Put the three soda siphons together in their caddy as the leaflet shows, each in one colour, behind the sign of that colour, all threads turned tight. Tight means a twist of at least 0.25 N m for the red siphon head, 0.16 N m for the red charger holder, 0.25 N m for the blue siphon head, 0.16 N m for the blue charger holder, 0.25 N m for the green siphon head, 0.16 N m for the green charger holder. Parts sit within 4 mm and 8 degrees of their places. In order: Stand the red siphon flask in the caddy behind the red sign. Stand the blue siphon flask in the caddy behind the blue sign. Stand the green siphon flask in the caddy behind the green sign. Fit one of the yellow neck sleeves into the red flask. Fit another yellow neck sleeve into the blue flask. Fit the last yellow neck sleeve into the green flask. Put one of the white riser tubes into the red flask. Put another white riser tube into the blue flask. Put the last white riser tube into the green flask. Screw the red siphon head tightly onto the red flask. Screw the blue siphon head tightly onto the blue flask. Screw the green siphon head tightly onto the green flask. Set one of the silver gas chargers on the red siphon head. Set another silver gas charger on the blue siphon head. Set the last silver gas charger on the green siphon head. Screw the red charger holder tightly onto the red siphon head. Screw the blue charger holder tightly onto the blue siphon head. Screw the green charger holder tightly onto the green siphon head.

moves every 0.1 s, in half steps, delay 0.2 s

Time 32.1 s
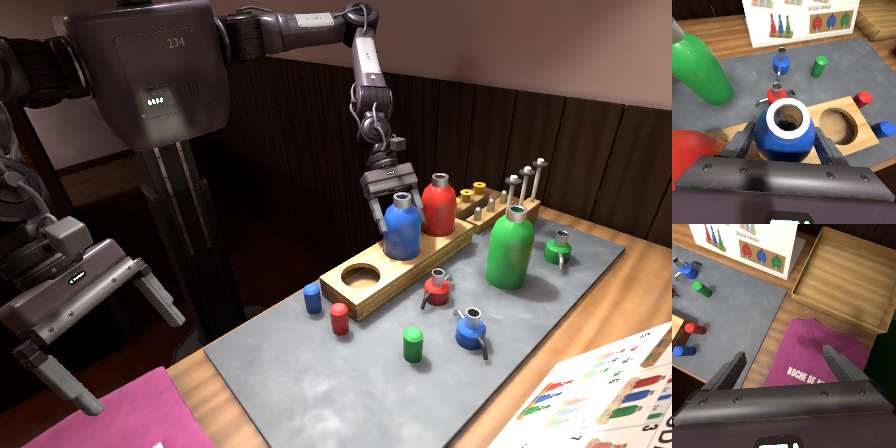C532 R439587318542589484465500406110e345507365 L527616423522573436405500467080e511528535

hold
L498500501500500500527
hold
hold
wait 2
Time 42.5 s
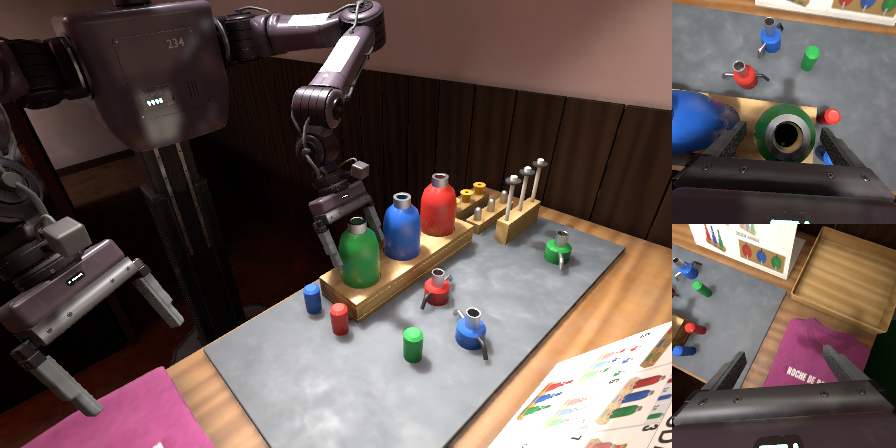C532 R439587318542589484465500406110e345507365 L503616403531589466427500432106e512524488

L482444522e502470511
L474426531e502458519
L477426536500502500460
L489440536502504500460
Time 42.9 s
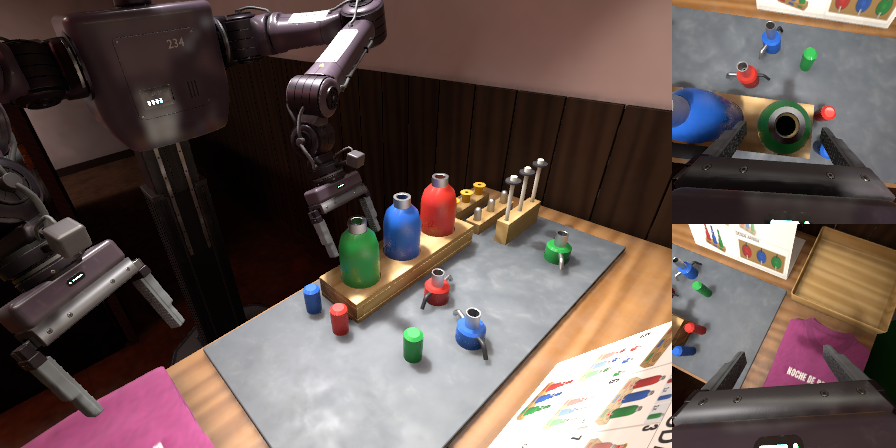C532 R439587318542589484465500406110e345507365 L500610406531589466426500432106e513521490

L514460545503508503460
L541480559505510503500
L559494570503508503460
L568500576503508503467
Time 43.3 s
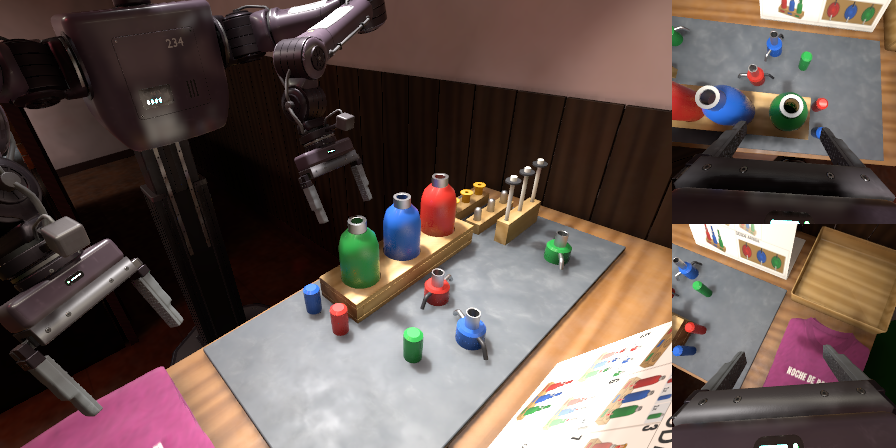C532 R439587318542589484465500406110e345507365 L499597414529589466424500435103e514515500

L570504577503508503500
L571508573501508502500
L573510571501506502500
L574510569504506501500
